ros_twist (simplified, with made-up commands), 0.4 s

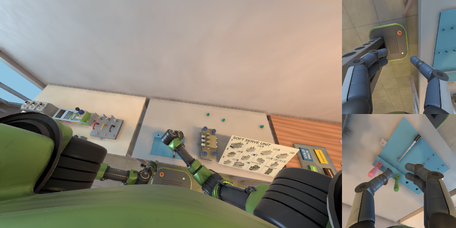R 373 10 132, 0 0 -100, -70 71 0, 26, tips 0 -22 145, 12 21 147, -12 21 146. L 147 150 78, 0 0 -100, 97 -26 0, 48, tips 0 34 146, 12 -32 147, -12 -32 146. Base. Camera 97 13 1022, 50 8 -86, 16 -99 0

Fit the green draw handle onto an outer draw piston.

right_twist: {linear: {x: 0.108, y: 0.071, z: -0.010}, angular: {x: 0.00, y: 0.00, z: 0.00}}
right_gripper: {position: 0.026}
right_thumb: {thumb_x: 0.000, thumb_y: 0.000, thumb_z: 0.000}
right_index: {index_x: 0.000, index_y: 0.000, index_z: 0.000}
right_middle: {middle_x: 0.000, middle_y: 0.000, middle_z: 0.000}
left_twist: {linear: {x: 0.001, y: 0.001, z: 0.000}, angular: {x: 0.00, y: 0.00, z: 0.00}}
left_gripper: {position: 0.049}
left_thumb: {thumb_x: 0.000, thumb_y: 0.000, thumb_z: 0.000}
left_index: {index_x: 0.000, index_y: 0.000, index_z: 0.000}
left_middle: {middle_x: 0.000, middle_y: 0.000, middle_z: 0.000}
cmd_vel: {linear: {x: 0.000, y: 0.000}, angular: {z: 0.000}}
